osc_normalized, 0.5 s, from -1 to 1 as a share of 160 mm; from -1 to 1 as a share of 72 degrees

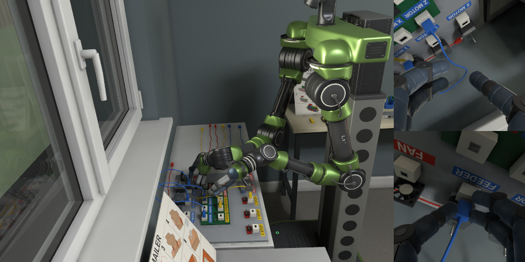R 586 115 54, 54 -8 -84, -36 88 -31, 13, tips 0 -10 145, 12 23 147, -12 16 145. L 487 316 153, 80 13 -58, 28 79 55, 22, tips 0 20 145, 12 -19 146, -12 -20 147. Base. Camera 457 1300 877, 6 -90 -44, -100 -3 -8

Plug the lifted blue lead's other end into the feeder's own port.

[-0.004, -0.003, -0.065, 0.000, 0.000, 0.000, 1.00, 0.000, 0.000, 0.000, 0.000, 0.000, 0.000, 0.000, 0.000, 0.000, -0.002, 0.000, 0.001, 0.000, 0.000, 0.000, 0.64, 0.000, 0.000, 0.000, 0.000, 0.000, 0.000, 0.000, 0.000, 0.000, 0.000, 0.000, 0.000]
